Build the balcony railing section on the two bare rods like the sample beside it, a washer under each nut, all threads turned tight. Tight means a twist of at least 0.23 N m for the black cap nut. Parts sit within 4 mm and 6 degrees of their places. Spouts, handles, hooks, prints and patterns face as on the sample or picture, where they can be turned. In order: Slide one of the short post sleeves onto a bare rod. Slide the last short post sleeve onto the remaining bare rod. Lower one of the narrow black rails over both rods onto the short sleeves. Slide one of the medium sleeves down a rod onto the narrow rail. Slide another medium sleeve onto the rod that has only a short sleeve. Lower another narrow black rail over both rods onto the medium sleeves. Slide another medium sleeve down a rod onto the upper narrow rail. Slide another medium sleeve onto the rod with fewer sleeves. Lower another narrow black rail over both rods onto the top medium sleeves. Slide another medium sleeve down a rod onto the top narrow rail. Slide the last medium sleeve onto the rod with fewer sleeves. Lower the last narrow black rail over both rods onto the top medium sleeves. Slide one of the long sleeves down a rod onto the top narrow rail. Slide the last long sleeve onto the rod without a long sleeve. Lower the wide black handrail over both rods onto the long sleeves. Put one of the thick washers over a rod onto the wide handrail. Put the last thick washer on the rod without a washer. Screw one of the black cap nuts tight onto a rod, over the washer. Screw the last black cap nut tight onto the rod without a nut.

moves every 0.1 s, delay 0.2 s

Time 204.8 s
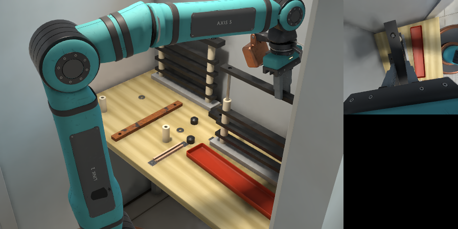C535 R576666504512599492427504432025

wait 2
R499499500
R499500500
R499502500
R499506500
R499514500
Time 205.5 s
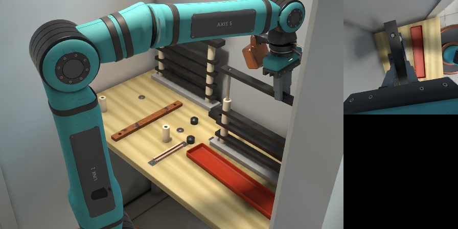C535 R577667505512599492427504432025

R498523500499500501500
R499534500
R499542500498500501500
R499543500498500502500
R499537499
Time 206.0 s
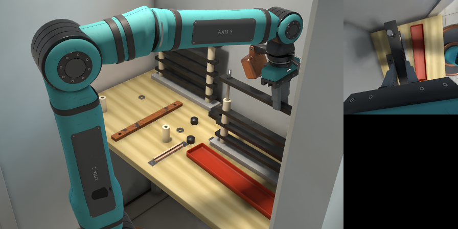C535 R576677505512599491427503432025

R499525499
R499515499500500500521
R499507500
hold
hold
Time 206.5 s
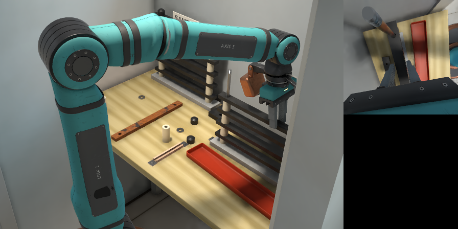C535 R577690505510599489427500432042

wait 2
R495489502
R489479504500501500500
R478465508500505500500
R469458511500509499500
R461456515499514499500
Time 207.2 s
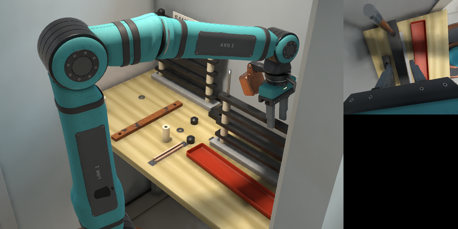C535 R575688505510599489427500432046

R456461519498519499500
R452472521498522499500
R450481523498523499500
R446491525498522499500
R443498528497521500500
